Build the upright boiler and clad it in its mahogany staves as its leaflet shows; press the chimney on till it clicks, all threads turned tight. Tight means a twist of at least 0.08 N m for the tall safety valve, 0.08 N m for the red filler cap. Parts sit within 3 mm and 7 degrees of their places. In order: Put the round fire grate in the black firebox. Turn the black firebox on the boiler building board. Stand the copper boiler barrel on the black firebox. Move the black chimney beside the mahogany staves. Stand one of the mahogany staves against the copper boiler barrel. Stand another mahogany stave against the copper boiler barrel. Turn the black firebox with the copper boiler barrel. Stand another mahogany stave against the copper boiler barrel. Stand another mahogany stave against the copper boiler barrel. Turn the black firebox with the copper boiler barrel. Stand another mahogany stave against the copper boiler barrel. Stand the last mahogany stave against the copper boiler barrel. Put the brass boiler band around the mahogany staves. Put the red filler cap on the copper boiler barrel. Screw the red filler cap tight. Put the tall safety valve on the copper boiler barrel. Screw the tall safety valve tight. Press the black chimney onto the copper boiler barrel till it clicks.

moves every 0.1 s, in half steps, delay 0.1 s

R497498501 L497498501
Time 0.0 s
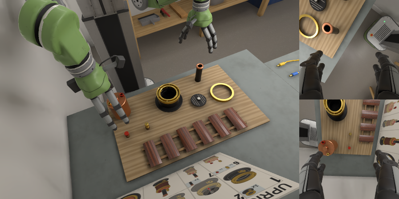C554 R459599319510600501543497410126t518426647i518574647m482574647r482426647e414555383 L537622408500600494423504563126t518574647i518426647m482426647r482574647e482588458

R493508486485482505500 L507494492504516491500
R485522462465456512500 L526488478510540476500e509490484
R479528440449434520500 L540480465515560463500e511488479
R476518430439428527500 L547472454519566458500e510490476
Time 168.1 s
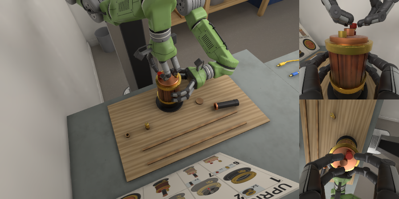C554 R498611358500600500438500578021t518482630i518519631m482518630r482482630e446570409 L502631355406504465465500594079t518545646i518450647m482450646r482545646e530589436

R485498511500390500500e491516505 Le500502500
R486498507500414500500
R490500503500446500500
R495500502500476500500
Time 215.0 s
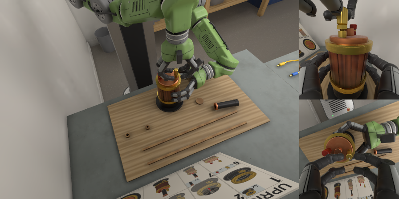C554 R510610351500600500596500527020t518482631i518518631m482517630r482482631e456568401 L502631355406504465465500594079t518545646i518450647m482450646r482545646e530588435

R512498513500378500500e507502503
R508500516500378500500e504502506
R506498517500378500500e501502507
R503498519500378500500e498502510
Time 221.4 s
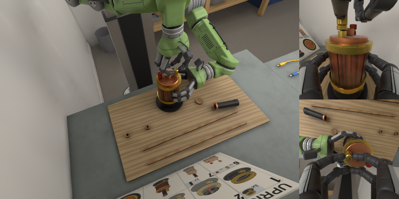C554 R507610359500600500412500453016t519484631i518516631m482509630r482491630e449559409 L502631355406504465465500594079t518545646i518450647m482450646r482545646e530588436

Ri500503499
Rt500501500i500499500
R497498501500496500500
R496498499500478500500r500499500
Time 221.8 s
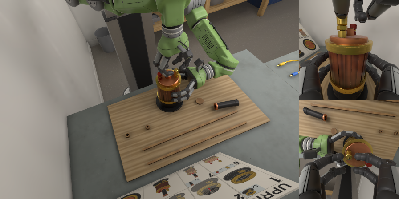C554 R507610359500600500412500453022t519482631i518519630m482517630r482483630e449559409 L502631355406504465465500594079t518545646i518450647m482450646r482545646e530588436

R493498497500452500500
R490498494500420500500
R487498488500394500500
R489498485501380498500
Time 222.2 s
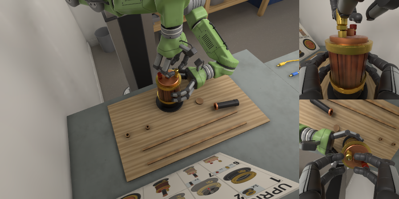C554 R506610358500600500439500421020t519482631i518518631m482518630r482483630e449561408 L502631355406504465465500594079t518545646i518450647m482450646r482545646e530588436

R492498484500378500500
R498498484500378500500
R502498484500378500500
R506498485500378500500
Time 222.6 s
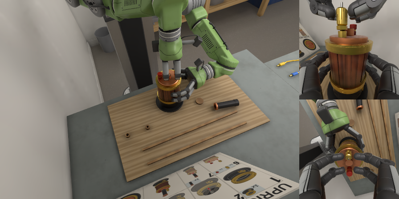C554 R505610354500600501521501402020t519482631i518518631m482518630r482483630e451564405 L502631355406504465465500594079t518545646i518450647m482450646r482545646e530588436

R508498486500378500500
R511500489500376500500
R514500493499378497500
R514498497499378497500
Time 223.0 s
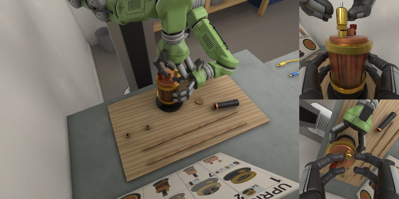C554 R507610351499600500583501444020t519482631i518518631m482518630r482483630e453566403 L502631355406504465465500594079t518545646i518450647m482450646r482545646e530588436

R515498500500378500500
R516498504500378500500e515500495
R516498509500376500500e512498498
R514498512500376500500e509498504
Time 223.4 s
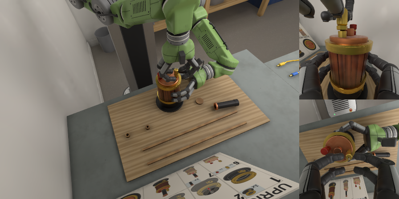C554 R511610351500600500593500537020t519482631i518518631m482518630r482483630e457568401 L502631355406504465465500594079t518545646i518450647m482450646r482545646e530588435

R511500515500378500500e507500505
R507498516498378499500e503502508
R503498519498378499500e501504509
R501498520500378500500e498502510
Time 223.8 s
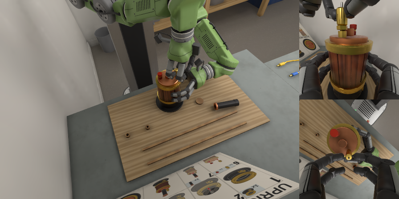C554 R513610353500600500531500595020t519482631i518518631m482518630r482483630e457569403 L502631355406504465465500594079t518545646i518450647m482450646r482545646e530588435

R496498520500378500500e496500509
R493500519500378500500e493502508
R488500519500378500500e489500511 Le500506500
R485498516500376500500e487498510
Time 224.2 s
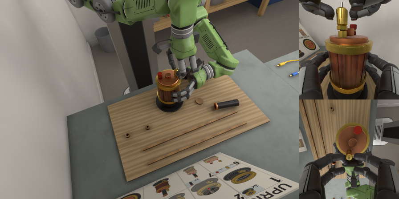C554 R513610357500600500447500585020t519482631i518518631m482518630r482483630e456569405 L502631355406504465465500594079t518545646i518450647m482450646r482545646e530588435

R484498513500380500500e488504508
R485498509500402500500e491510505
R487500506500430500500e495512502
R492498503500460500500e501508498
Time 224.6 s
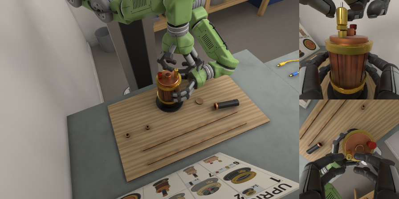C554 R511610359500600500405500531020t519482631i518518631m482518630r482483630e454570407 L502631355406504465465500594079t518545646i518450647m482450646r482545646e530588436

R497498501
hold
hold
Rt500503500i500497500m500498500r500502500
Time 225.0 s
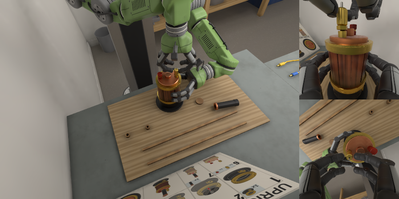C554 R510610359500600500401500513020t519482631i518518631m482518630r482483630e453571407 L502631355406504465465500594079t518545646i518450647m482450646r482545646e530589436

R499498502t500505500i500495500m500495500r500505500
Rt500505500i500495500
Rt500504499i500495499m500495500r500505500
Rt500503499i500500499m500495500r500505500
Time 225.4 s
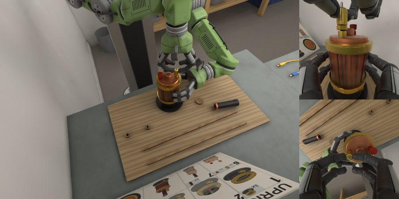C554 R510610359500600500401500514013t519487631i518515631m482513630r482487630e454571407 L502631355406504465465500594079t518545646i518450647m482450646r482545646e530589436

Rt500498499m500495500r500505500
Rm500495500r500505500
R497498501502504501500t500498500m500495500r500505500
R502498501502524501500t500501500m500498500r500502500
